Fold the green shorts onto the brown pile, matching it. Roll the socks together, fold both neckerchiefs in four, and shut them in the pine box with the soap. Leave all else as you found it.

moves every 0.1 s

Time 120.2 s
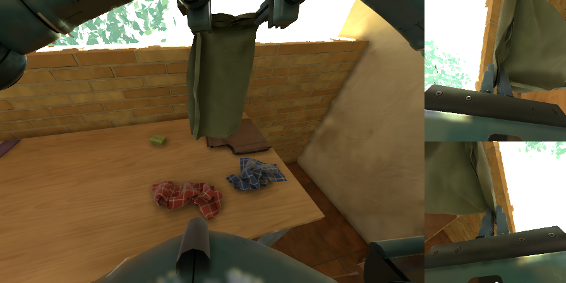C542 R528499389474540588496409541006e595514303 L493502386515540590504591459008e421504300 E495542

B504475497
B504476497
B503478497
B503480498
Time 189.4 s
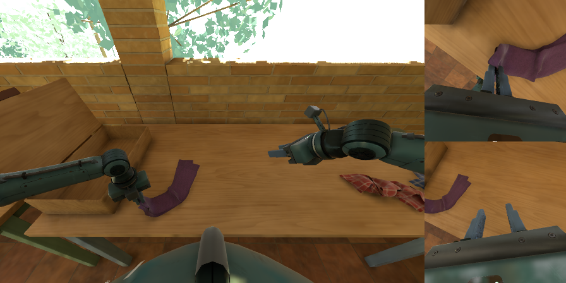C540 R548578340463571560585500552042e628540260 L430625320500600500586500551005e372554273 E500540

L519480513
L521476515
L522474516
L521474516
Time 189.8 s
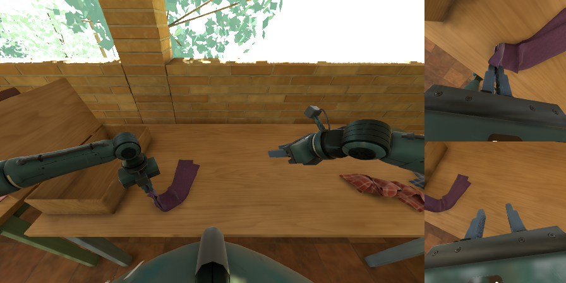C540 R548578340463571560585500552042e628540260 L439615326500600500586501551005e377553282 E500540

L521474516
L520474516
L519473516501499499500e515489519
L519472517502498498500
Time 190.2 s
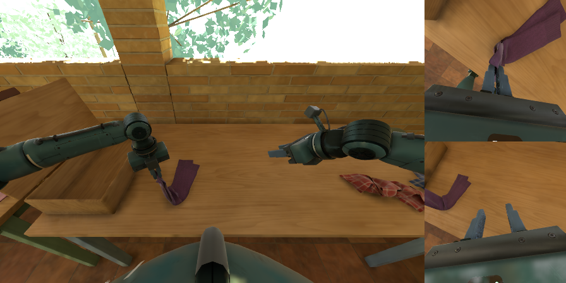C540 R548578339463571560585500552042e628540260 L447603333500600501585499552005e384550290 E500540

L518472517502497497500
L517471518502496496500
L516471518502496497500
L516470518502497497500
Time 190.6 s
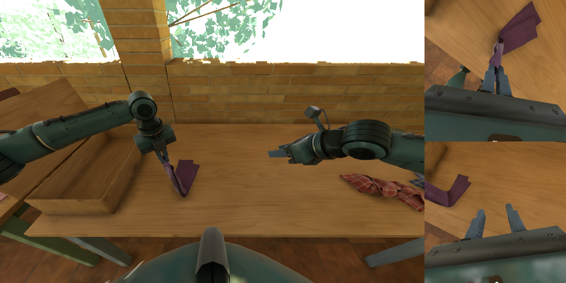C540 R548578340463571560585500552042e628540260 L454591341505600504582494556005e389546296 E500540

L516470518503497497500
L516470517503496497500
L517471516502496496500
L519472515502497496500
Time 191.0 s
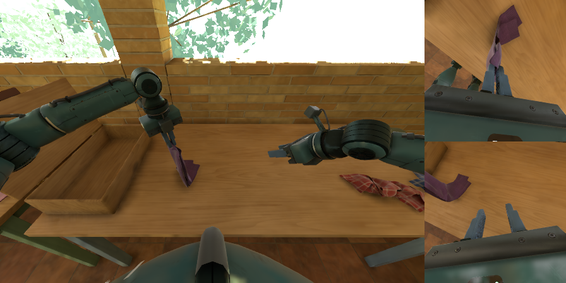C540 R548578340463571560585500552042e628540260 L462578348510599507579488560005e395542301 E500540

L520472515501496496500
Re500501500 L521472514500494495500e518485511
L522472513499493494500
L522472512499493494500
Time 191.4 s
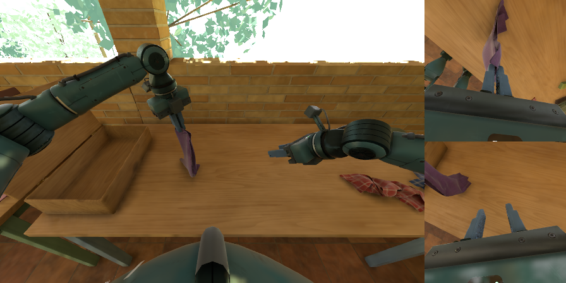C540 R548578340463571560585500552042e628540260 L471566354517598508572483567005e403536306 E500540

L524473512499493494500
L525473512499493494500
L525473511498494493500
L525473510498494493500
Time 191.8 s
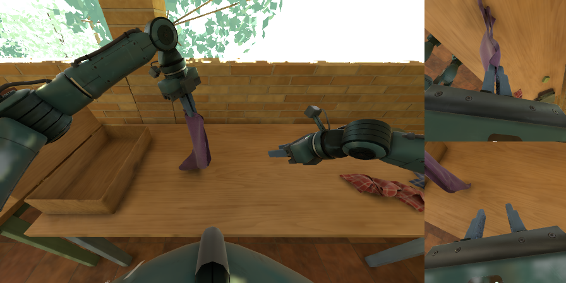C540 R548578340463571560585500552042e628540260 L481554359525597507564478574005e413531310 E500540

L524476509499494494500
L523479508499494495500
L518483506500495496500
L513488504500497497500
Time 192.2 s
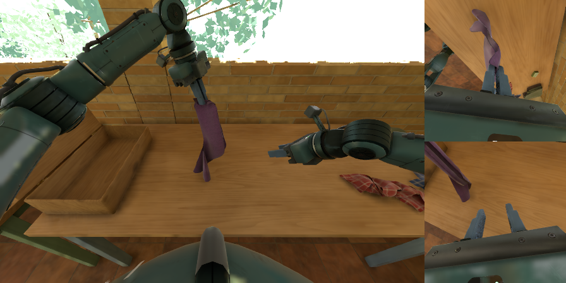C540 R548578339463571560585500552042e628540260 L490545362531595508556475579005e422526312 E500540

L507493503
hold
L500500500500499500500
hold
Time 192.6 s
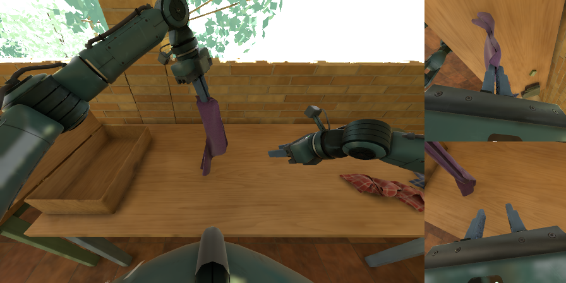C540 R548578340463571560585500552042e628540260 L491544362532595508555475579005e424525312 E500540

hold
hold
hold
hold
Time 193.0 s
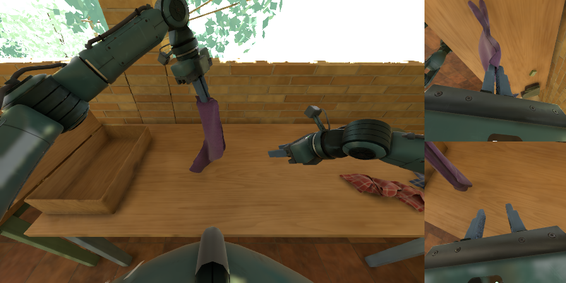C540 R548578340463571560585500552042e628540260 L491544362532595508555475579005e424525312 E500540

L499499500500502501500
L497499500500505501500
L495498499501509502500
L493498498502511503500
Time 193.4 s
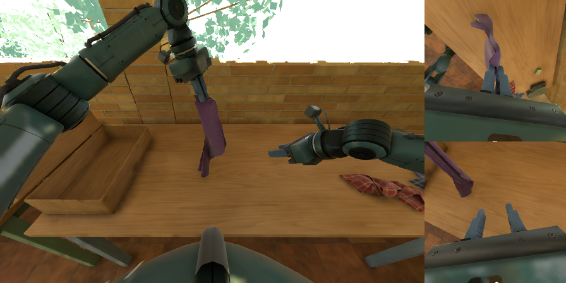C540 R548578339463571560585500552042e628540260 L490544362530595506563475574005e424525312 E500540

L492497497502513505500
L491497497502515505500
L491497497502516505500e499492498
L490497497502516505500
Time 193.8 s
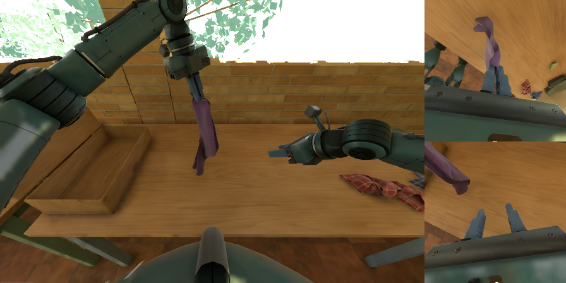C540 R548578340463571560585500552042e628540260 L486543361524597503579478557005e424523312 E500540

L490497497502516505500
L490497497502516505500e499492498
L490497497502516505500e496489496
L489497496502515505500e495488496
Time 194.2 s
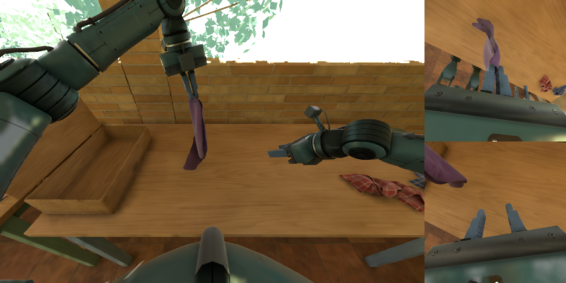C540 R548578339463571560585500552042e628540260 L481542359517598501592483536005e423519311 E500540

L490497496502515505500e496487496
L490498496502516505500e496489496
L490498496502516505500e496490496
L490498496502516505500e496490496
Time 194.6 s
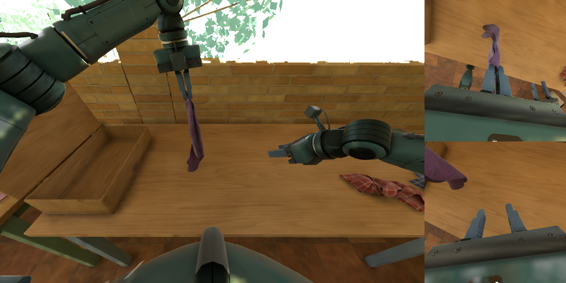C540 R548577339463571560585500552042e628540260 L477541358510599501599490513005e421514309 E500540

L489498496502516505500e495492496
L489499496502516505500e494491496
L489499496501516505500e493491494
L489498495502516505500e493491495
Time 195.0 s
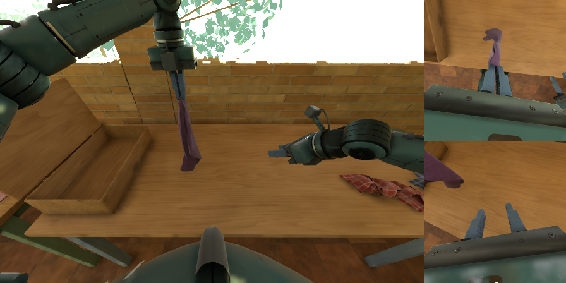C540 R548578340463571560585500552042e628540260 L472540356503600502599497489005e419511307 E500540

L489499494502516505500e492492494
L489498495502516505500e492490493
L489499495502516505500e492493494
L489498494502516505500e490495494
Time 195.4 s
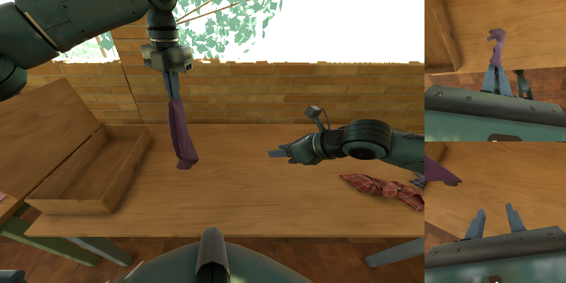C540 R548578340463571560585500552042e628540260 L468540353496600505594505465005e415507305 E500540

L489499494502516505500e490494493
L489498494502515505500e490492492
L490499493501515504500e490493492
L490499493501516504500
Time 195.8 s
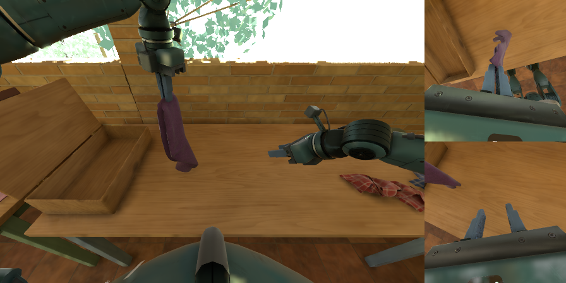C540 R548578340463571560585500552042e628540260 L463539351492599509583512445005e411504301 E500540

L490499494502516505500
L491499494502516505500
L493499493502516505500
L493499493503516504500
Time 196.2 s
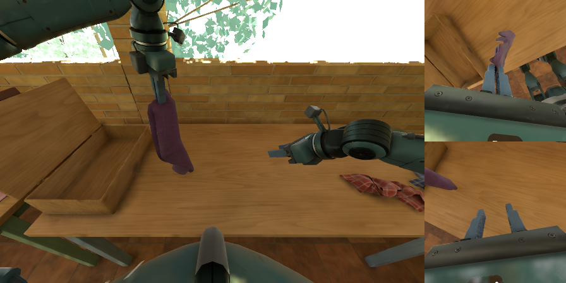C540 R548578339463571560585500552042e628540260 L459539348487598515566520427005e406504299 E500540

L493499494505515503500
L494499494506515502500
L495499494506516502500
L495499494506516502500
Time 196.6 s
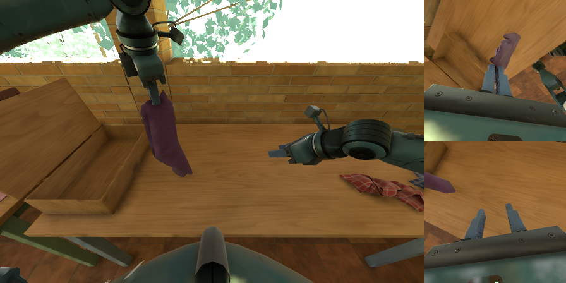C540 R548578340463571560585500552042e628540260 L457539345489596527547529416005e400505296 E500540

L495500494506515501500e483501489
L496500494506515501500
L496499493507515501500
L496499492507515501500
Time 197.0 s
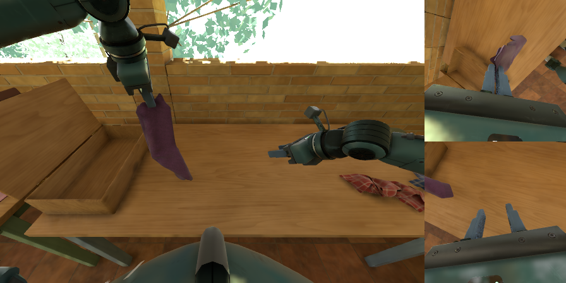C540 R548578339463571560585500552042e628540260 L455539342495592538527538411005e393506291 E500540

L496499492506515502500
L497499492506515502500
L498499493507516501500
L497499492506516501500
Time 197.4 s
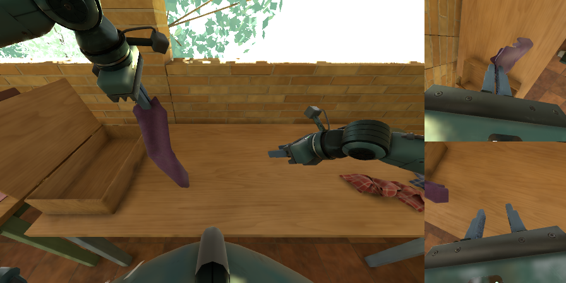C540 R548578339463571560585500552042e628540260 L454538339503588547505547412005e386510287 E500540

L497500491506515502500
L498499491507515502500
L499499492506514501500
L499499493505512501500
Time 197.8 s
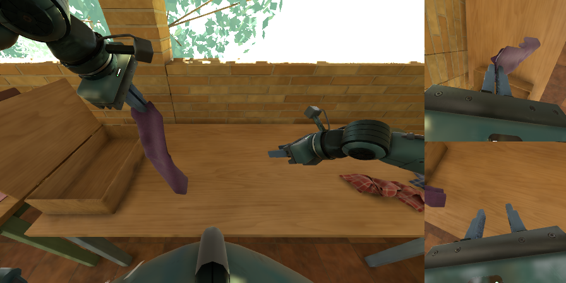C540 R548578340463571560585500552042e628540260 L453538335511584554485555418005e380513281 E500540

L500499495504509501500
L500500496502506500500
L500500498501503500500
hold
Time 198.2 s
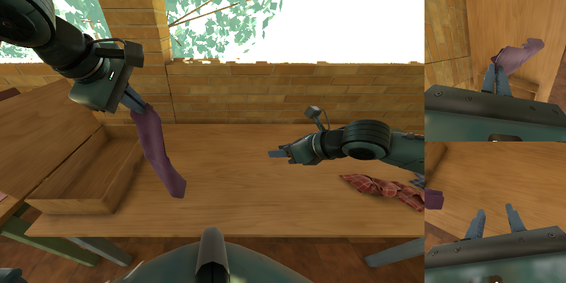C540 R548578340463571560585500552042e628540260 L453538334515582555479557421005e377515279 E500540

hold
hold
hold
hold
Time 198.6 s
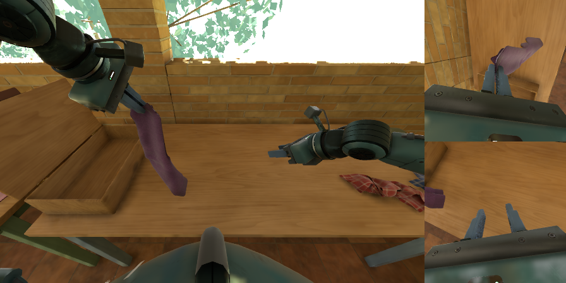C540 R548578340463571560585500552042e628540260 L453538334515582555479557421005e377515279 E500540

hold
hold
hold
hold
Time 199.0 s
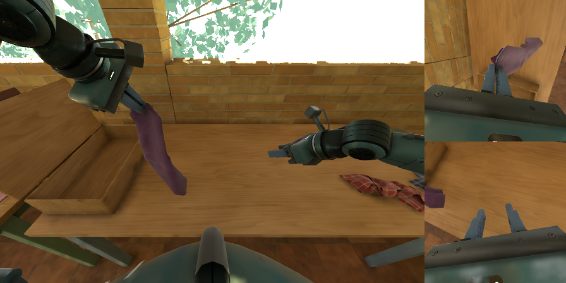C540 R548578340463571560585500552042e628540260 L453538334515582555479557421005e377515279 E500540

hold
hold
hold
hold
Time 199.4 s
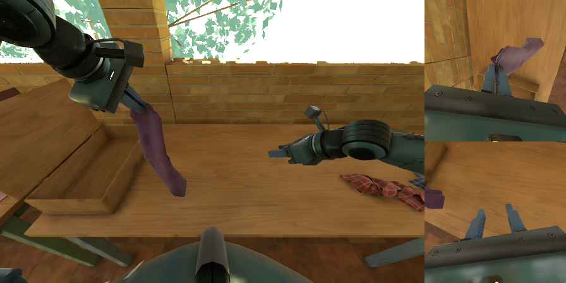C540 R548578340463571560585500552042e628540260 L453538334515582555479557421005e377515279 E500540

hold
hold
hold
hold
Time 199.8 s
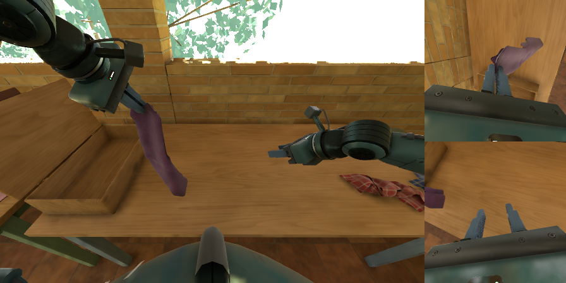C540 R548578340463571560585500552042e628540260 L453538334515582555479557421005e377515279 E500540

hold
hold
hold
hold
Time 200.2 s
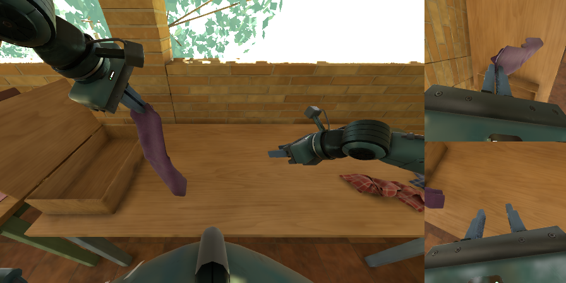C540 R548578340463571560585500552042e628540260 L453538334515582555479557421005e377515279 E500540

hold
hold
R498499499499500503500
R495498498498501506500
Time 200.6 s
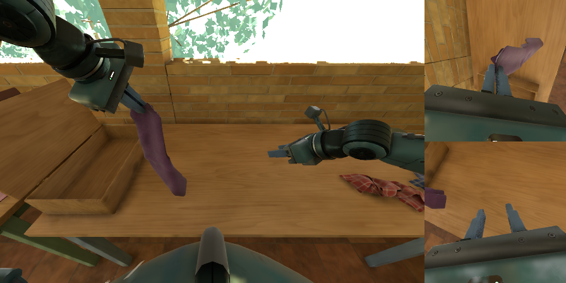C540 R547578339461570560585503552042e628540260 L453538334515582555479557421005e377515279 E500540

R493497497498502509500
R490496496497502512500
R487494495496502515500
R486494495495503517503
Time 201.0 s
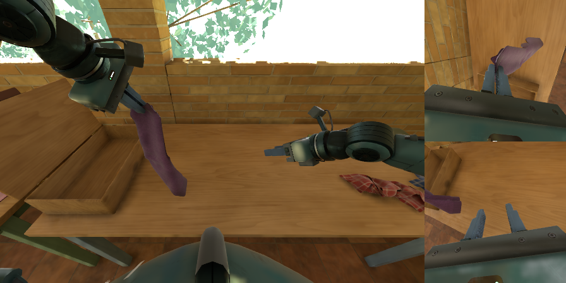C540 R543576337450565558585522549042e628541259 L453538334515582555479557421005e377515279 E500540

R486494494495503518500
R486493494495503518500
R486493495495503518500
R486493495495503518500
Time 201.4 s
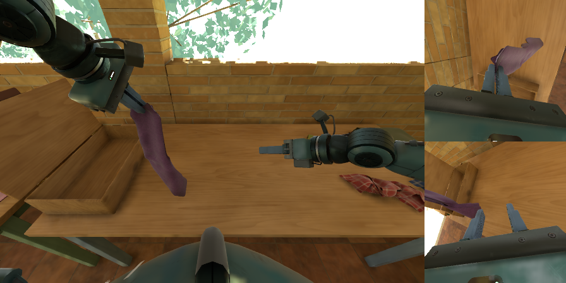C540 R537573335437554556578547542045e629541256 L453538334515582555479557421005e377515279 E500540

R486493495495503517500
R486492495496503517504
R486492496496502518500
R486493496495502518500
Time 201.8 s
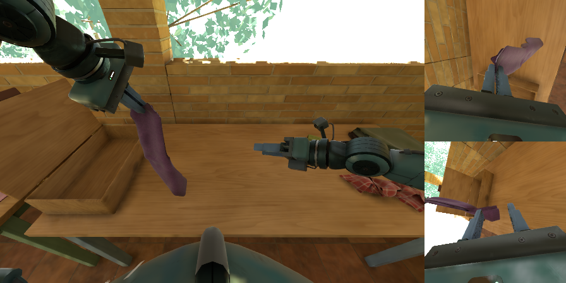C540 R531569333426540555564569535049e629542255 L453538334515582555479557421005e377515279 E500540

R487493496495503518500
R486492496495503517500
R486492496493501516500
R486493496490499515500
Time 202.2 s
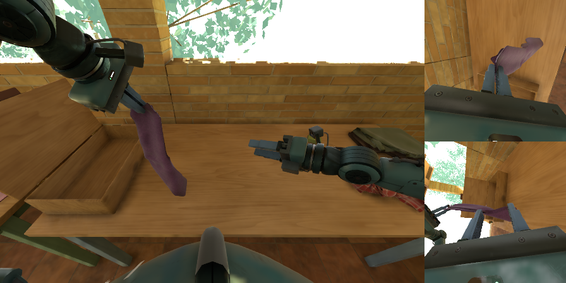C540 R525566331420526553545585526049e629544256 L453538334515582555479557421005e377515279 E500540

R487494496488498513500
R487495495487497512500e498499509
R487494495487497512500
R487494495487497512500
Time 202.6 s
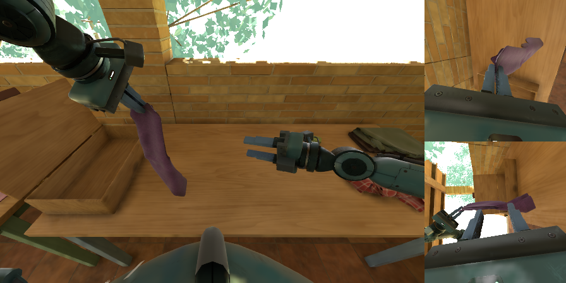C540 R519564329413520545528596510049e628545260 L453538334515582555479557421005e377515279 E500540

R487494494486497513500
R487493495486496513500
R487493495487496513500
R487493495487497512500
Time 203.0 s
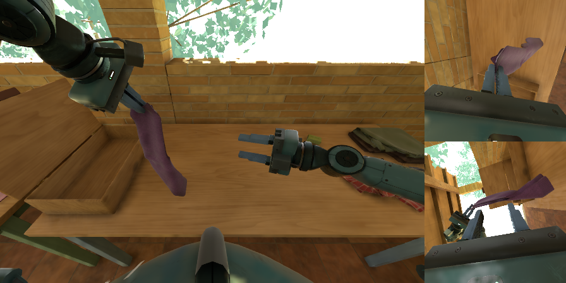C540 R514561327408512537509599491049e626552262 L453538334515582555479557421005e377515279 E500540

R487493495486497512500
R487493495486496512500
R487493496487496513500
R487493497487497513500
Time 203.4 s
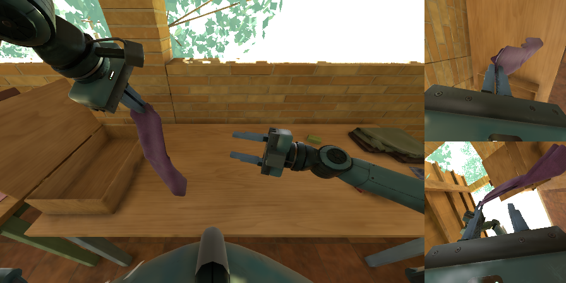C540 R508558325405501531492595471049e623559265 L453538334515582555479557421005e377515279 E500540

R486493497486497512500e490522506
R486493496487497512500e488524505
R486493496487496512500e487526505
R486492497487496512500e486525505
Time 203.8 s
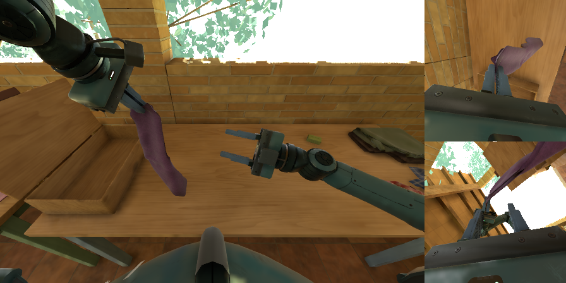C540 R502554323404490526478585452049e618569268 L453538334515582555479557421005e377515279 E500540

R486492498487497512500e484525504
R486492499486497513500e483525503
R486493499486497513500e481525504
R485493499486497512500e481524504
